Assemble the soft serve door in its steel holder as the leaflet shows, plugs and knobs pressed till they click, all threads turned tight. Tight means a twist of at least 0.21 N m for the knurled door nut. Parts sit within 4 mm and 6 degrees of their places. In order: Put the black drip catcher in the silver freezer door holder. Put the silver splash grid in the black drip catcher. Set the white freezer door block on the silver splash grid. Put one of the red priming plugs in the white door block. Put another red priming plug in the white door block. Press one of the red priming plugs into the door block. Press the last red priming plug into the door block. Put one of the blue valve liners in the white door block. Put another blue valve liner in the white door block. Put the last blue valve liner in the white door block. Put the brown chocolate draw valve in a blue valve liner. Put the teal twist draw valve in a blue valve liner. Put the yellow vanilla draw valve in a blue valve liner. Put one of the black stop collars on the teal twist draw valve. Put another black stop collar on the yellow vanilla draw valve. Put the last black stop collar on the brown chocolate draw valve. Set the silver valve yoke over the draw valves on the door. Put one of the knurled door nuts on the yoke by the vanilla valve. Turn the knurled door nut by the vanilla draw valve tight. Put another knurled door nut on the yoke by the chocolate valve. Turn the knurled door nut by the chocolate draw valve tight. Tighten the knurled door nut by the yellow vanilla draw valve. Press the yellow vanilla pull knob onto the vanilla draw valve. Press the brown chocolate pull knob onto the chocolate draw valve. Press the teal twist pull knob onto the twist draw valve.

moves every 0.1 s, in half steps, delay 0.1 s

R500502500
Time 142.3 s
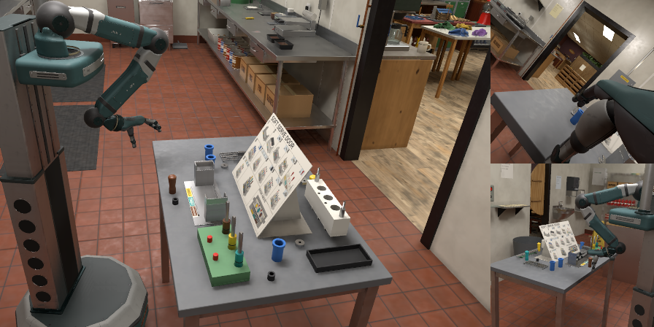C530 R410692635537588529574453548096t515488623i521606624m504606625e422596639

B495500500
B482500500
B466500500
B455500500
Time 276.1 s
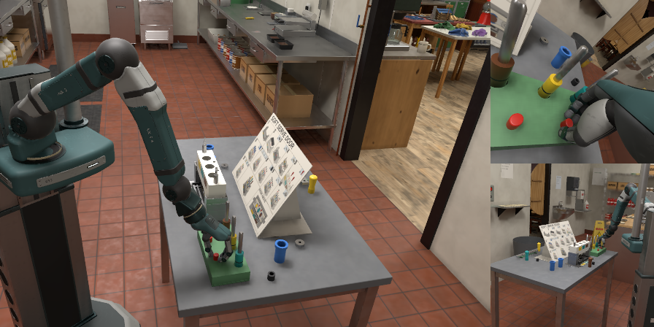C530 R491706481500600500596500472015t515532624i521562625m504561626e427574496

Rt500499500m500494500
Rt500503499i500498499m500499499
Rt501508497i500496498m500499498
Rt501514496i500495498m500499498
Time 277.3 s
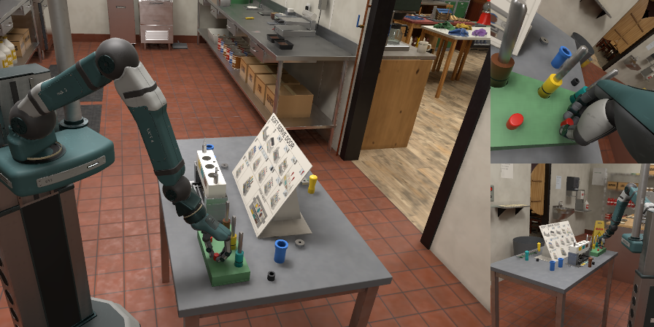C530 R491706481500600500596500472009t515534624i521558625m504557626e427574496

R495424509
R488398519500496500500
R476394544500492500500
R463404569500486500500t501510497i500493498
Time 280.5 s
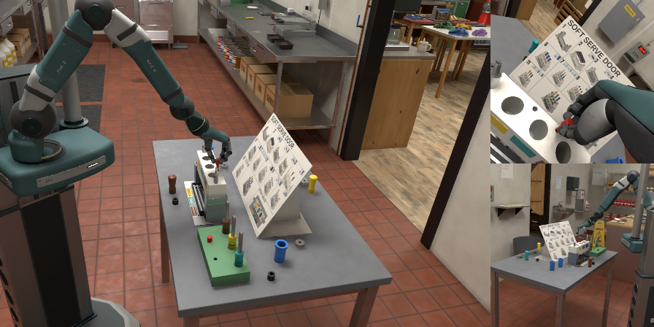C530 R486673562504600502595495532009t515534624i521558626m504557625e406554531

R500514500
R500514500
R500512500
R499512497
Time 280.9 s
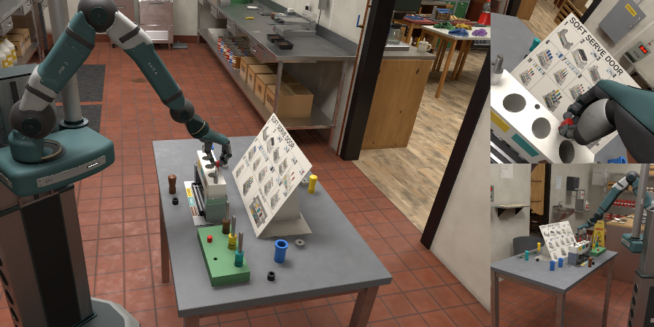C530 R486676562504600502595495532009t515534624i521558626m504557625e407555531

R499512497
R500514500
R500514500
R500514500
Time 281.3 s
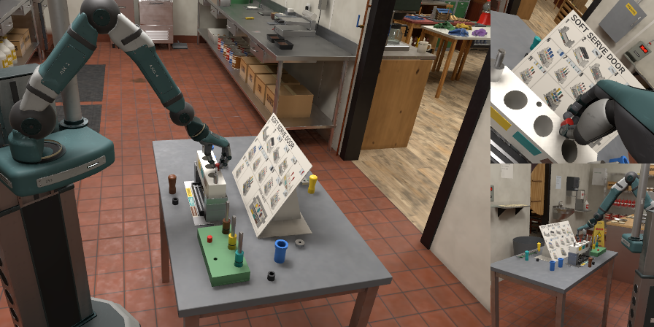C530 R486678562504600502595495532009t515534624i521558626m504557625e409556532

R498512499
R500502500t502509497i499493497
Rt502510497m500496499
R500502500
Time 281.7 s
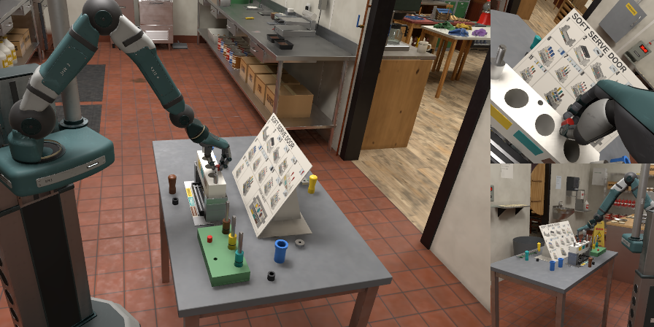C530 R486679562504600502595495532008t515535624i521558626m504557625e410557532

hold
hold
hold
Rt501509498i500494498m501497499
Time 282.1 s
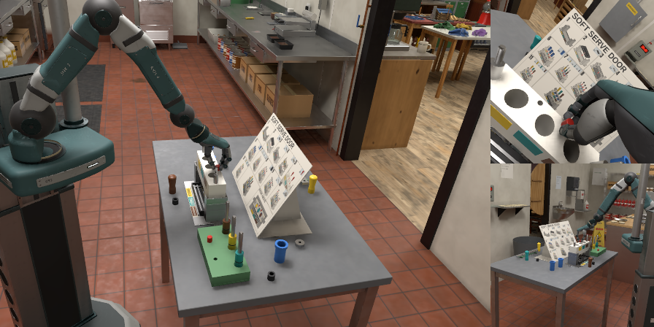C530 R486679562504600502595495532008t515535624i521558625m504557625e409557532

Rt500504499i500497499m500499499
Rt500499500i500501500m500501500
Rt500497500i500503500m500502500
Rt500496500i500504500m500504500
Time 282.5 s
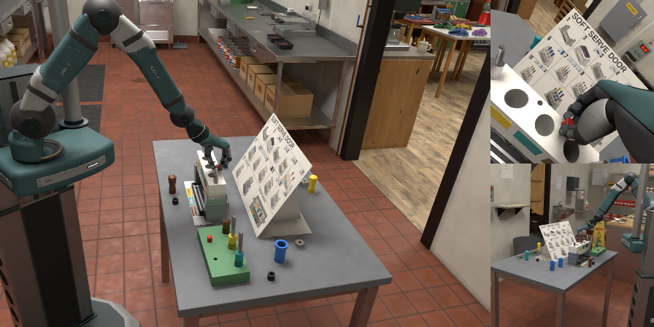C530 R486679562504600502595495532010t515534624i521559625m504557625e409556532

Rt500489500i500512500m500513500
Rt500491500i500510500m500513500
Rt500494500i500506500m500508500
hold
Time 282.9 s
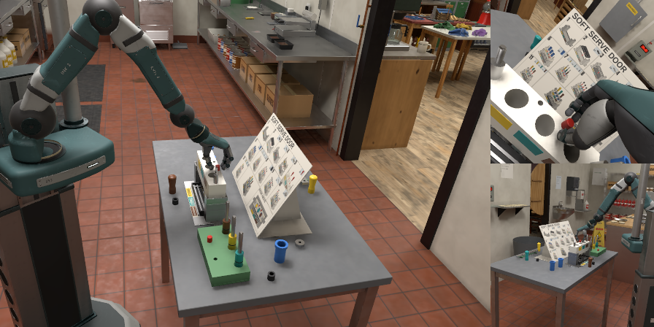C530 R486679562504600502595495532029t515525624i521569625m504569626e409557532

hold
hold
R498486499
R498466499500500500500
R501438481500504500500
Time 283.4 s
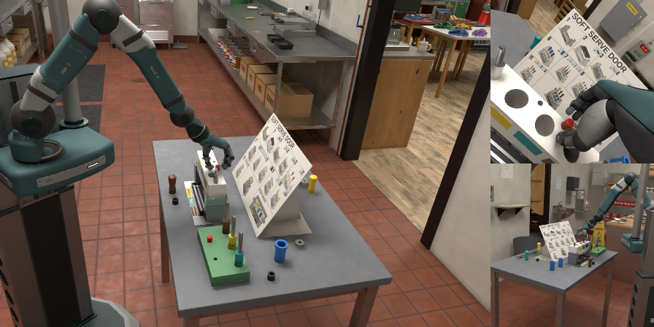C530 R486678562504600502595495532033t515523624i521570625m504571626e409556531

R504412456499508502500t500503500i500498500m500497500
R509428422499516502500t501505499m500498499
R512468387499524502500t500502500i500499500m500498500
R511504367499528504500i500499500
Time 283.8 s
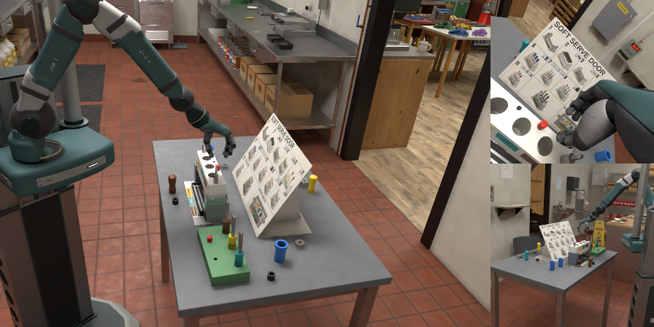C530 R487663554504600501596496526029t515525624i521569625m504569625e399549525

R508522362499530504500
R498534360499530502500
R489542361499530502500
R486558370499528504500
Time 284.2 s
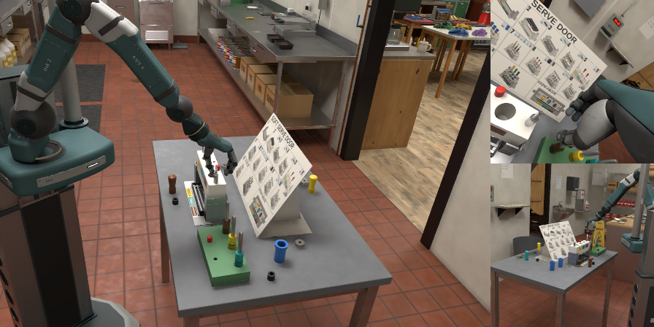C530 R488665527502600501600498505028t515525624i521568625m504568626e400549517

R485578383499524504500
R487594411497518501500
R490598443498510499500
R494582470498506499500
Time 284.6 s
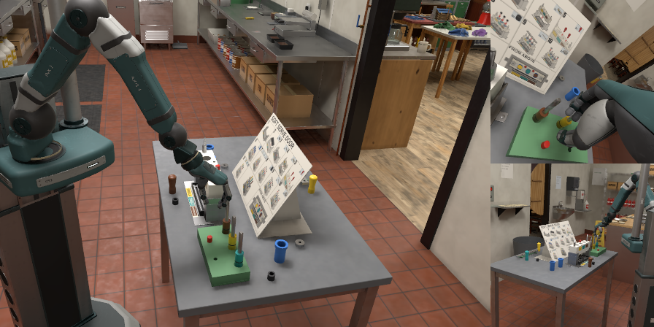C530 R486680504500600500599500488028t515525624i521568625m504568626e409554510

R496556488
R498530495
R497512497500500500500
R499504497
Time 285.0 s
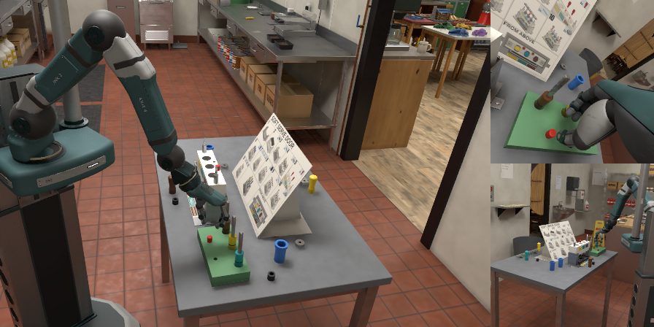C530 R485692501500600500599500485028t515525624i521568625m504568626e417561507

hold
hold
R500514500
R500532500
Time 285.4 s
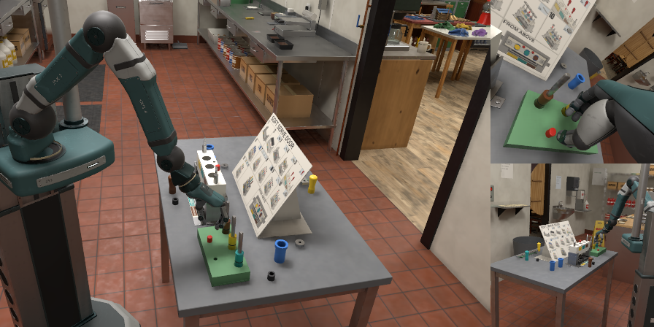C530 R485693500500600500599500485028t515525624i521568625m504568626e418562507

R501550498
R501558498
R498550499
R498536499
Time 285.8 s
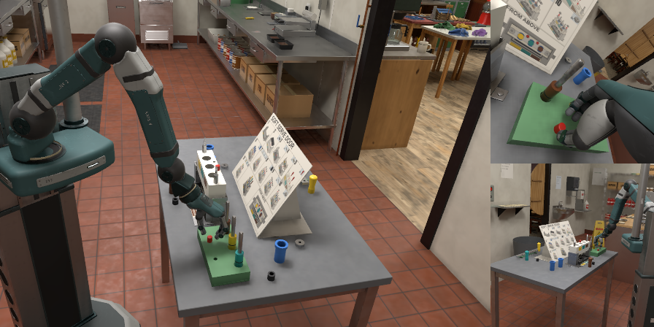C530 R485703500500600500599500485028t515525624i521568625m504568626e424568506

R500522500
hold
hold
Rt500503500i500498500m500497500
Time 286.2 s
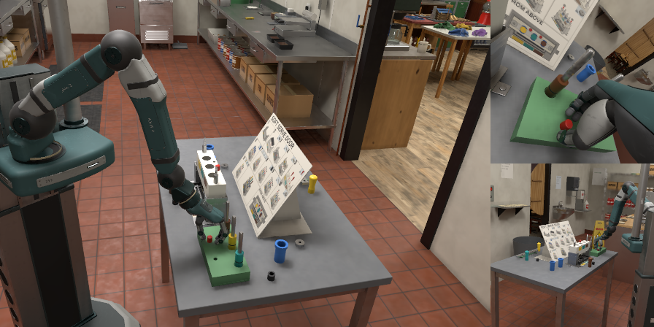C530 R486706500500600500599500485028t515525624i521568625m504568626e427572505

Rt500505500i500495500m500494500
Rt500505500i500495500
Rt500505500i500495500m500494500
Rt500504500i500495500m500494500
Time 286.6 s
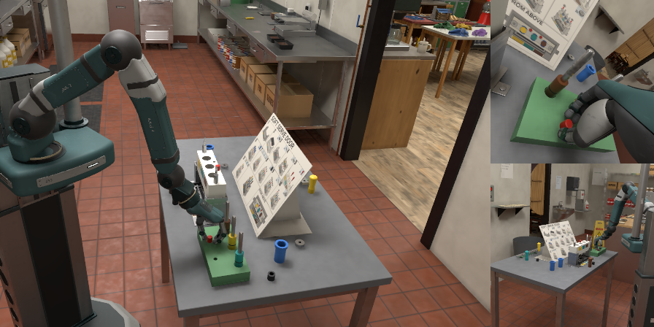C530 R486706500500600500599500485018t515530624i521563625m504563626e427571505

Rt500505500i500495500m500494500
Rt500505500i500495500m500494500
Rt500499500i500498500m500494500
Rt500503499i500498499m500499499
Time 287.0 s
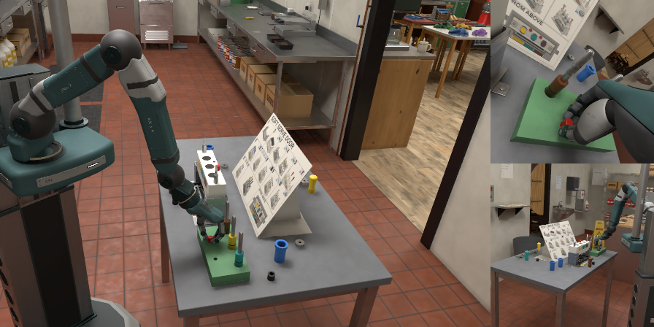C530 R485706500500600500599500485010t515533625i521559626m504556626e427571505

Rt501508497i500496498m500499498
Rt501514496i500494498m501498498
Ri500493498
Rt501511497i499493498
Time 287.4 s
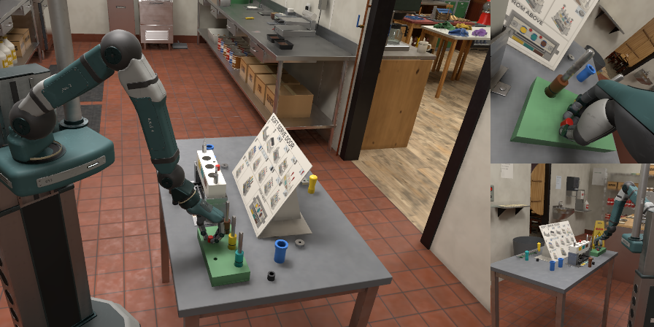C530 R485706500500600500599500485008t515534624i522558625m504556625e427571505

Ri499492497m500496498
Rt501511497
hold
hold
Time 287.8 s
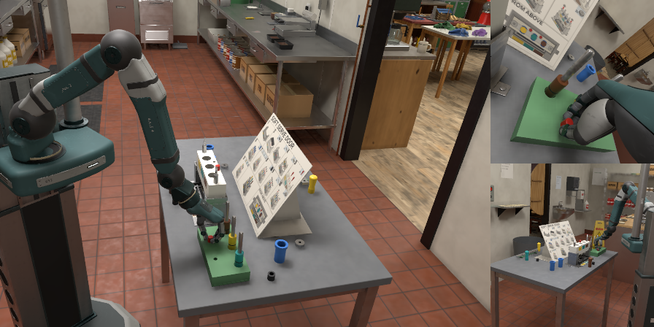C530 R485706500500600500599500485008t515534624i521558625m504556625e427571505

R500484500
R497466501
R493450512500498500500
R485442528500494500500
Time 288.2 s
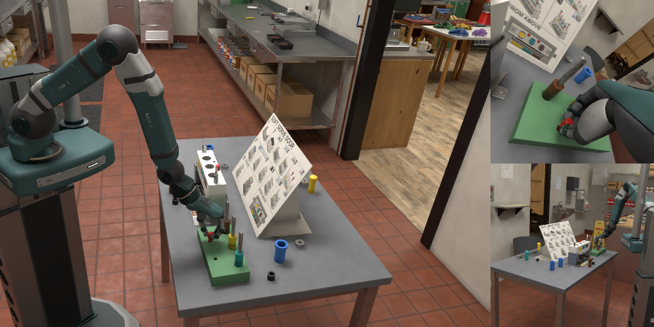C530 R485701501501600500599499485008t515534624i521558625m504556625e425569506

R472436556500488500500
R459432578500482500500t501512496
R452430591500478500500
R455430594500476500500
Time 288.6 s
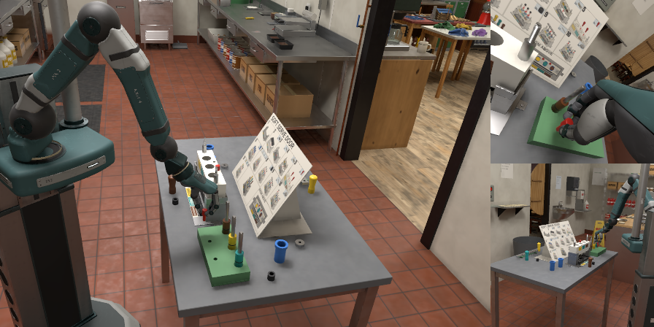C530 R478687513501600500600499495008t515534624i521558625m504556625e413557511

R462432599499474502500i499492497
R472434607499474502500
R488442615502472501500
R507450621502472501500
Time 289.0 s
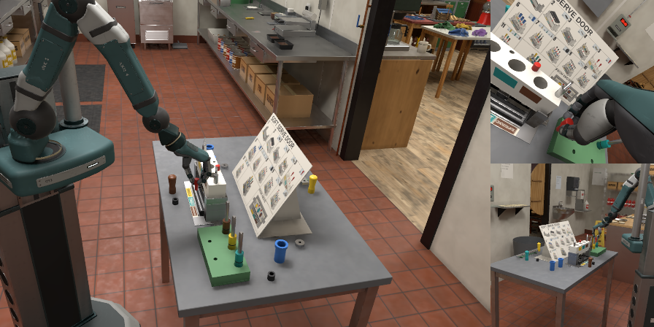C530 R471673533501600499599499514008t515534624i521558625m504556625e397547519

R523460623502472501500
R535466625500474500500
R540474625500476500500
R539484620503478499500
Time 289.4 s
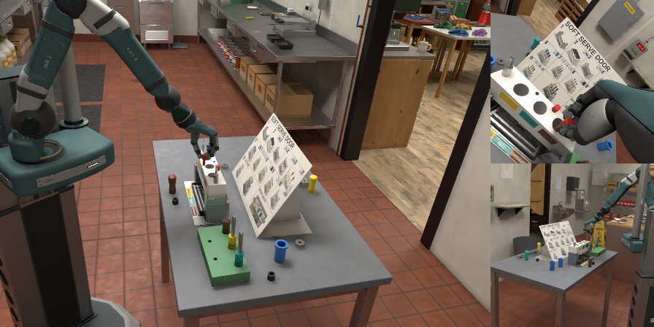C530 R476664557501600499594499533008t515534624i521558625m504556625e393546525

R534508601503484499500
R524532576501488498500
R512538546
R503532520
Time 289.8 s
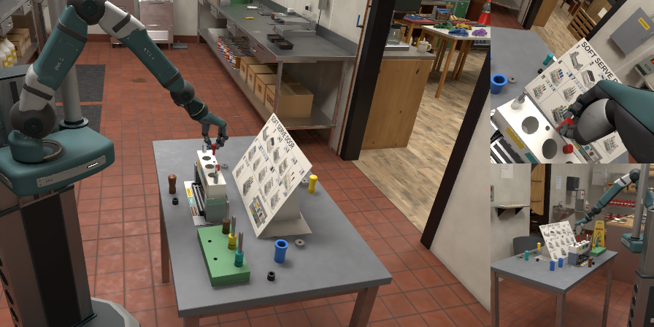C530 R482666575502600499590499544008t515534624i521558625m504556625e400551533

R500518506500500500500
R499508502500500500500
hold
hold
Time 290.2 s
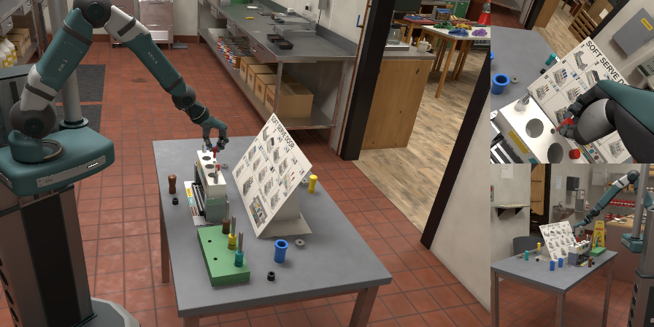C530 R482669576502600500590499544008t515534624i521558625m504556625e403553535

hold
R500504500504504500500
R501506498506508500500
R501508496508510501500
R501508496508510501500
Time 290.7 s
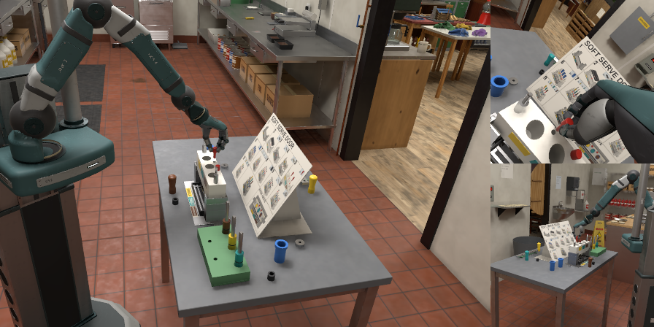C530 R482670577502600502591498541008t515534624i521558625m504556625e403553535

R501510498
R500512500502502501500
R500514500
R500514500
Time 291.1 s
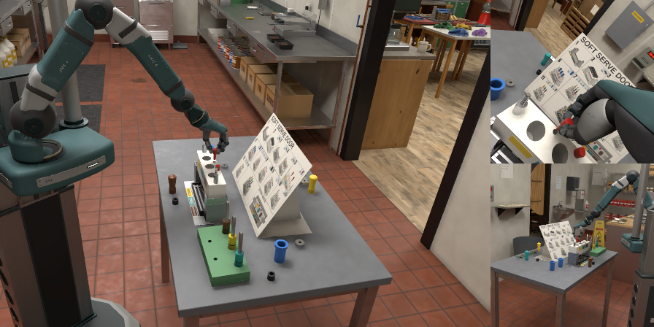C530 R483671576501600505593497537008t515534624i521558625m504556625e404554535

R499512497
R498512499
R500512500
R500512500
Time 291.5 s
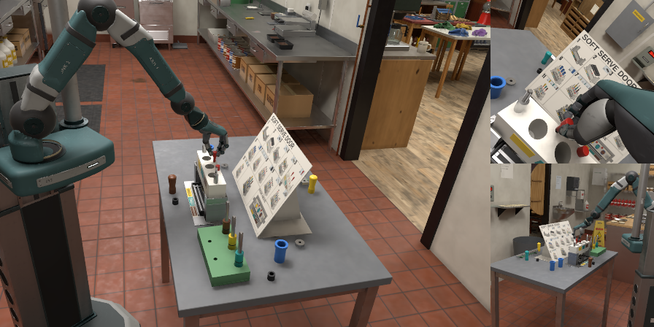C530 R483674576501600505593497537008t515534624i521558625m504556625e406555536

R500512500
R500512500
R500514500
R500514500
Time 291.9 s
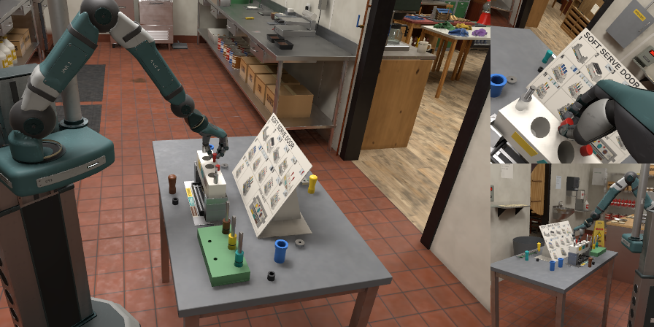C530 R483676576501600505593497537008t515534624i521558625m504556625e407556536

R500512500
R500512500
R500512500
R500514500
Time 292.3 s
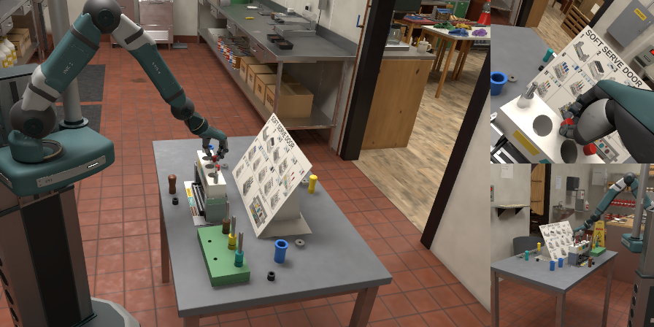C530 R483678576501600505593497537008t515534624i521558625m504556625e408557537

R500512500
R500500500
hold
hold
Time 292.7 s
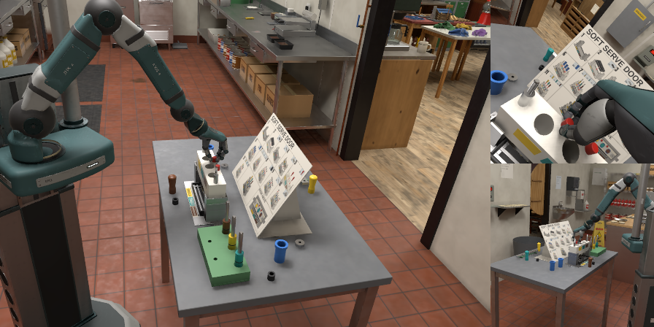C530 R483679576501600505593497537008t515534624i521558625m504555625e409558537

R500502500
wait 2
Rt501508498i500495499m500498500
Rt500502500i500499500m500499500
Rt500498500i500501500m500501500
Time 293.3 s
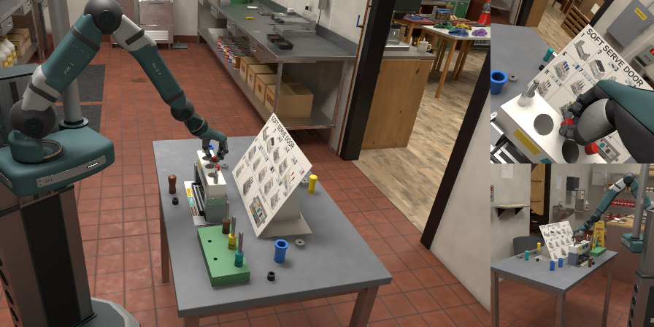C530 R483679576501600505593497537008t515534624i521558625m504556625e409558537

Rt500497500i500504500m500504500
Rt500494500i500507500m500510500
Rt500489500i500512500m500515500
Rt500493500i500508500m500511500
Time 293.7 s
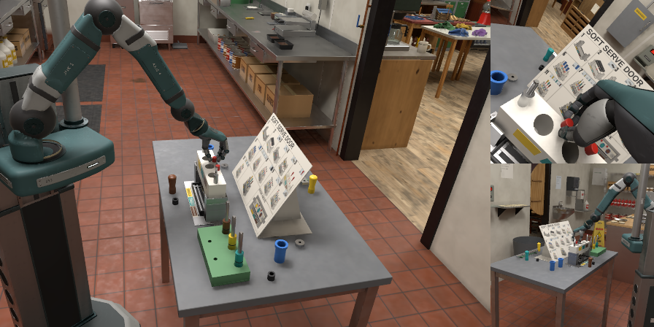C530 R483679576501600505593497537016t515530625i521562625m504560625e409558537

Rm500505500
hold
hold
R500496500
R501480498497498501500
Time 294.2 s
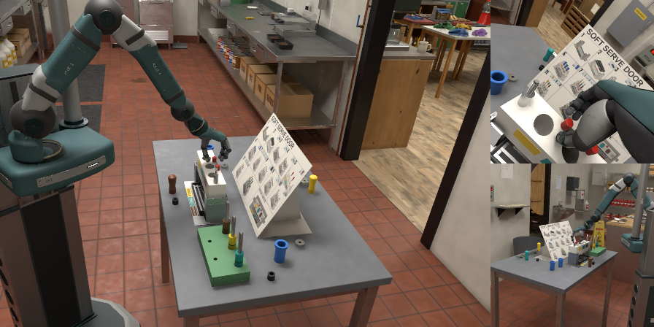C530 R483679576501600505593497537032t515523625i521570625m504571625e409558537

R501468498496496500500
R501474496493492502500
R502486494491492501500
R503496497
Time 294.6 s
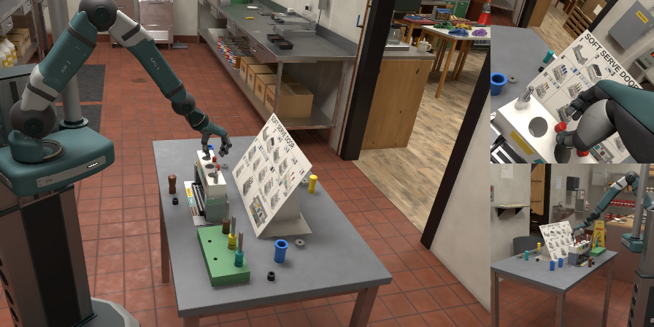C530 R483674576501600502592498540032t515523625i521570625m504571625e406555536

hold
hold
hold
Rt508504500i500507501m500502501
Rt534520495i501523500m500515502
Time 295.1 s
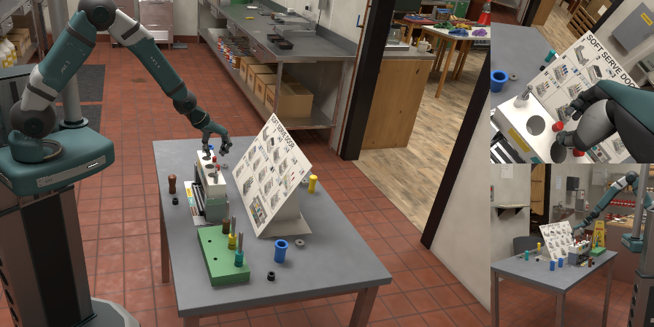C530 R483673575501600500591499542033t515523625i521570626m504571625e406555536

Rt549540482i504553488m500545501
Rt542555465i504556478m500564489
Rt512560456i504542476m501558479
Rt489545465
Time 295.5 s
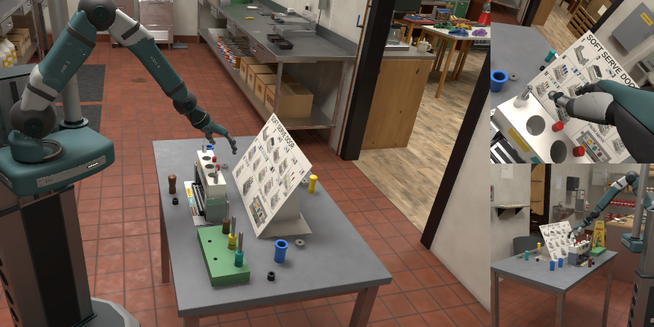C530 R483673575501600500591499542043t570570600i525627612m504627623e406555536

Rt491520484i501508493m501513489
Rt493504499i498497504m500501498
Rt498490508i493473520m499475513
Rt490477513i490441527m499424512
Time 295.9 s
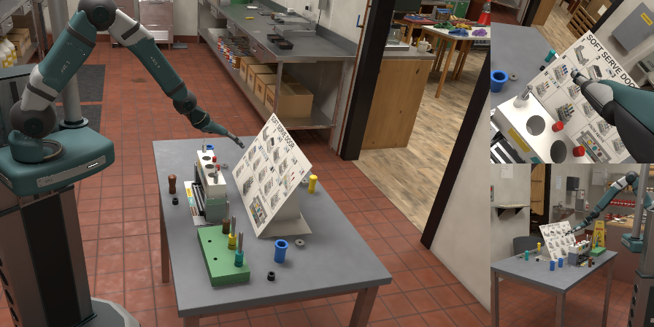C530 R483673575501600500591499542026t560600577i525636605m504646609e406555536

Rt480464510i493426518m501404475
Rt469456498i498438503m503431454
Rt474466493m502473461
Ri501485497
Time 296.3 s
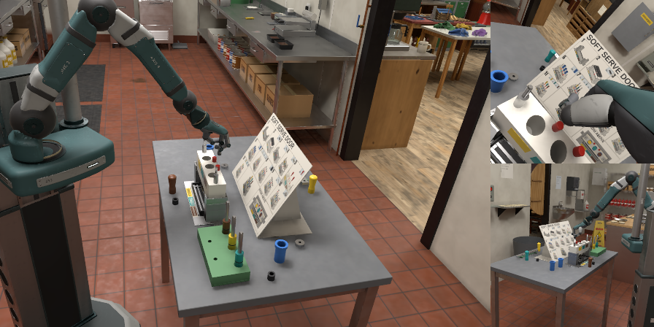C530 R483673575501600500591499542000t534559586i516556627m506546586e406555536

Rt492491497i500496499m500498493
Rt496496498i500498500m500500495
R500506500i500499500
R500512500m500500499
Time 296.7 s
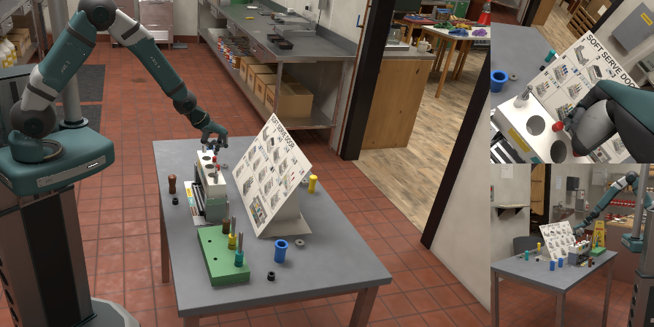C530 R483673575501600500591499542000t522545581i517549625m506544575e406555536

R500516500
R500516500
R499514497
R499516497499500502500
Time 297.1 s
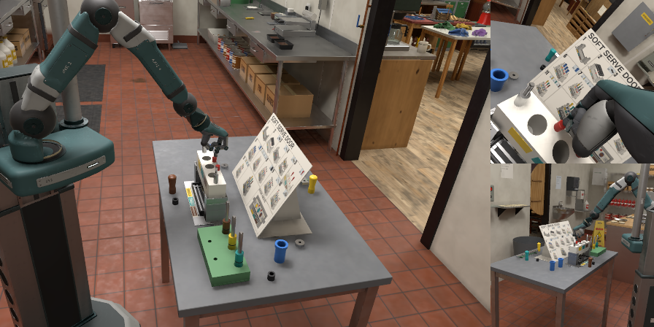C530 R483675576501600501591499542000t521544580i517548624m506544574e407556536

R498520499
R496524499
R495528496
R495530496
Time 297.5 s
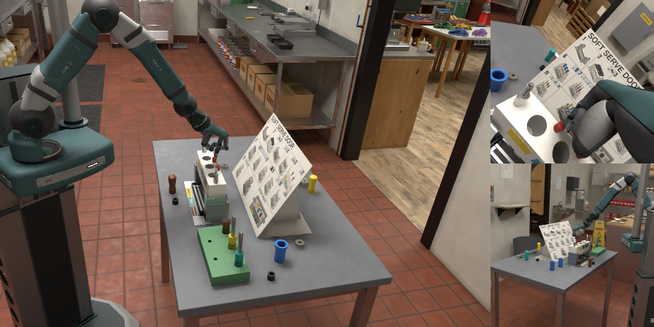C530 R484676576501600501591498541000t521544580i517546624m506544574e408556537

R495530496
Ri499504501
hold
Ri499504501
hold
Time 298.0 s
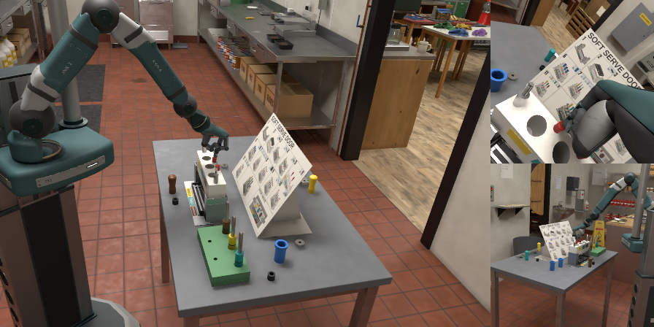C530 R484676576502600501591498541000t521544580i518545623m506544574e408557537

Ri499505502
hold
R493516495i499506502
R493500495i499507502
R500486478497502501500i499506502
